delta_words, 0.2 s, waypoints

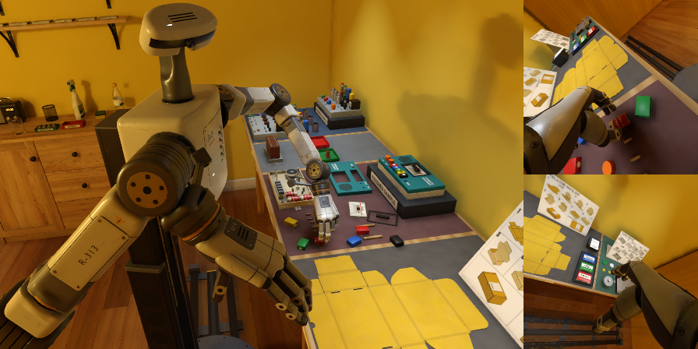R -23 400 378, 0 100 0, 99 0 -15, 96, tips 15 -12 123, 21 106 124, 4 106 125, -13 107 122, -28 104 102. L 168 847 1090, 0 100 -1, -14 1 99, 34, tips 15 -22 125, 24 -71 125, 6 -71 125, -10 -40 66, -21 -39 59. Base. Camera 891, -2 48 88, 100 5 0

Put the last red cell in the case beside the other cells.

R right 0 L down 1 tipaway 0t500500499i500501500m500501500l500501500 B500500500
